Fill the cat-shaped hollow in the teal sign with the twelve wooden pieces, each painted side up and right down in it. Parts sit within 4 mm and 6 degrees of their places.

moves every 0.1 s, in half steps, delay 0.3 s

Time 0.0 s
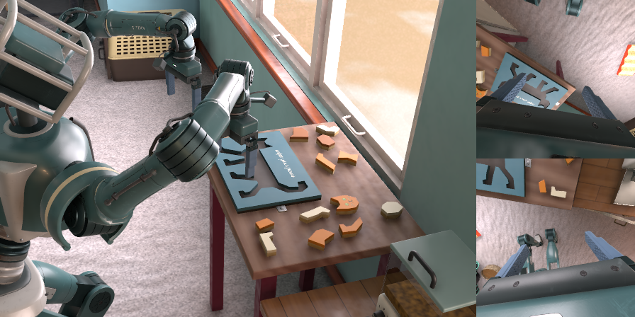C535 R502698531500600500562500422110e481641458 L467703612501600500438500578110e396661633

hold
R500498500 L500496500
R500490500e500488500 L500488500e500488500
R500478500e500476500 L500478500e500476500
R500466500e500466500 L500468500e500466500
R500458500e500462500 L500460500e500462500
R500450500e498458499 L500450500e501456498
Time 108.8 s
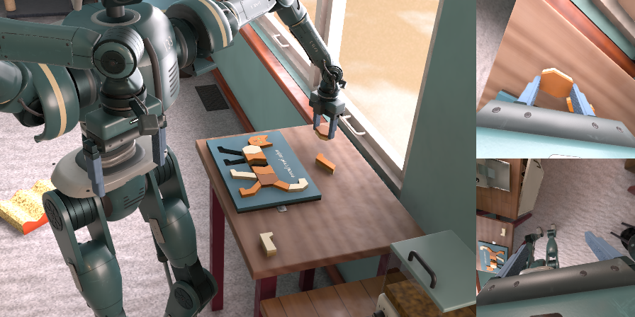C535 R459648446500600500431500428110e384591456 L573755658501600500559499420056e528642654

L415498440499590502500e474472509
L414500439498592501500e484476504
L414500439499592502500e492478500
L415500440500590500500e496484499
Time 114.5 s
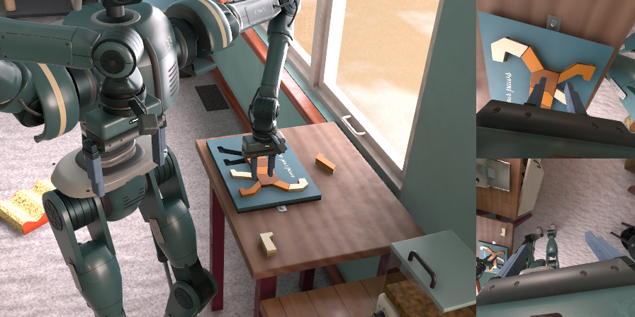C535 R459648446500600500431500428110e384591456 L523755595501600499404501471037e532646650

L508504365e554552378
L508508367499498502500e543542373
L507510377
L505510397500500500500
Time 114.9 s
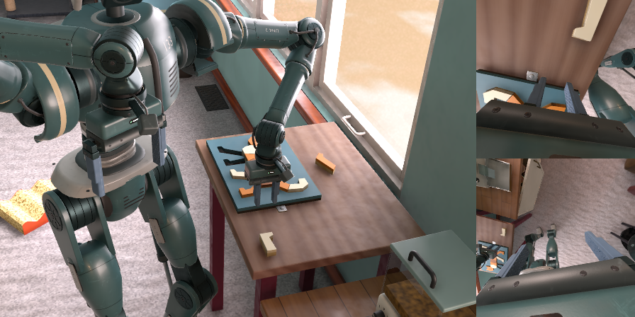C535 R459648446500600500431500428110e384591456 L525755565501600499405501470037e547661629

L504506430
L502506463
L502504486
hold
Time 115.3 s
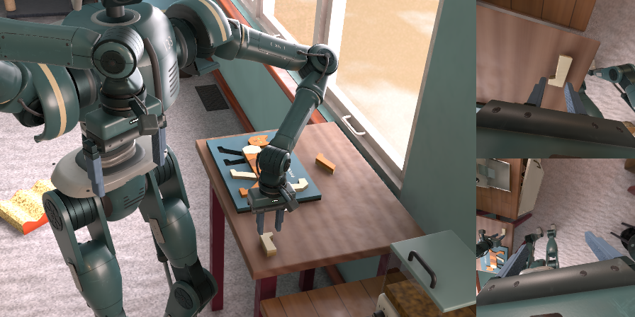C535 R459648446500600500431500428110e384591456 L526757541500600500405500469037e554669604

hold
hold
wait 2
L502500499 B498500500
L506500495 B497500500
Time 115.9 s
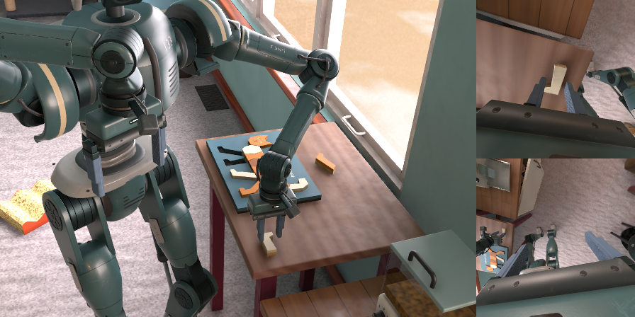C535 R459648446500600500431500428110e384591456 L526758538500600499405500470037e554671599

L509500492 B495500500
L510500488 B493500500
L512500487 B491500500
L514500487 B490500500
L517500484 B488500500
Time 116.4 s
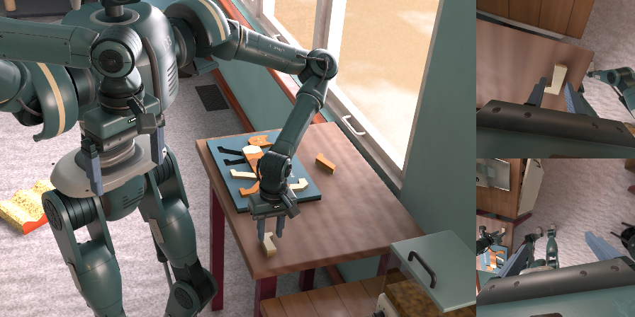C535 R458648447500600500431500428110e383591457 L526758538500600500405500469037e553671600

L520500481 B487500500
L520500481 B486500500
L520500481 B485500500
L523500480 B485500500
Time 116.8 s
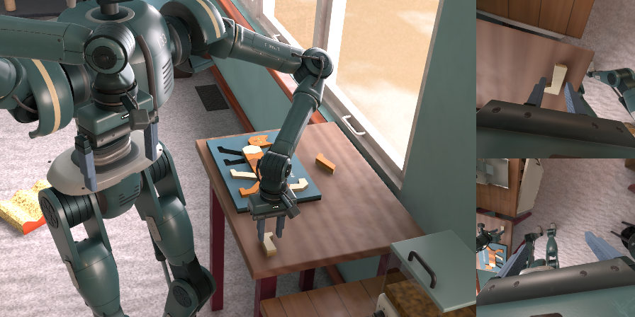C535 R455648450500600500431500428110e380591460 L526758538500600500405500470037e550671601

L523498478 B484500500
L523498478 B484500500
L523500478 B484500500
L523502478 B485500500
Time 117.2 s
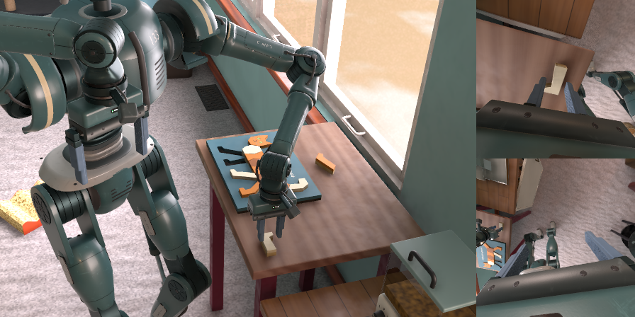C535 R450648455500600500431500428110e375591465 L526758538500600500405500470037e546671603

L523500480 B485500500
L522500481e501494482 B485500500
L520500481 B486500500
L518500482 B488500500
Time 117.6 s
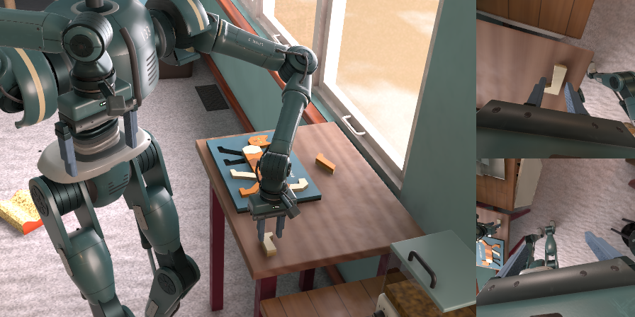C535 R445648460500600500431500428110e370591470 L526758538500600500405500470037e541671604

L517500484 B489500500
L515500486 B490500500
L512500489 B491500500
L509500492 B493500500
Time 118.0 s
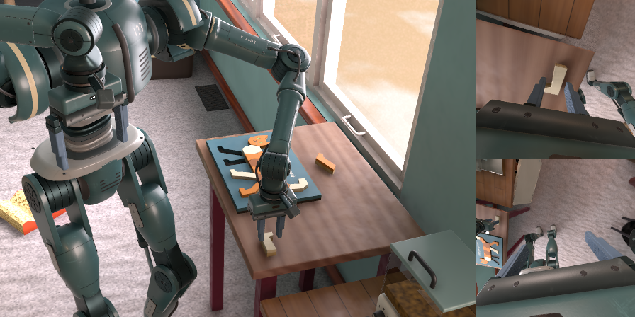C535 R440648464500600500431500428110e366591474 L526758538500600499405500470037e536670604

L508500494 B495500499
L506500495 B497500499
hold
hold
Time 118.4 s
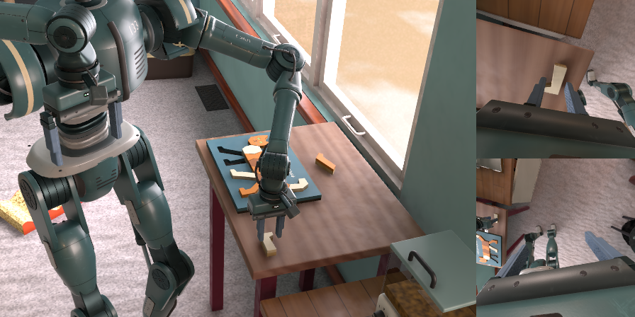C535 R437648466500600500431500428110e363591476 L526758538500600500405500470037e533671605

L498510501
L494520505500498500500
L494526505
L497524503
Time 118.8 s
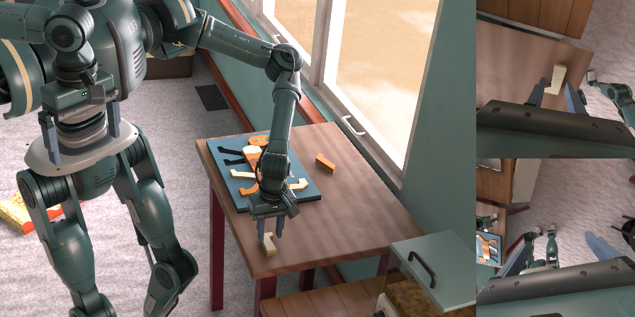C535 R437648467500600500431500428110e362591477 L526758538500600499405500470037e533671605

L499520502
L500514500
hold
L500502500
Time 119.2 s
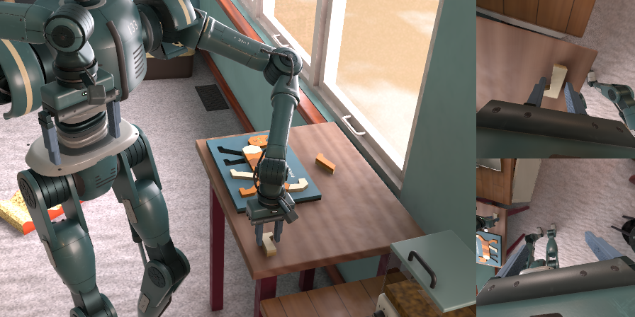C535 R437648467500600500431500428110e362591477 L525763538500600500405500469037e532673605

L500500500500500500481
hold
hold
hold
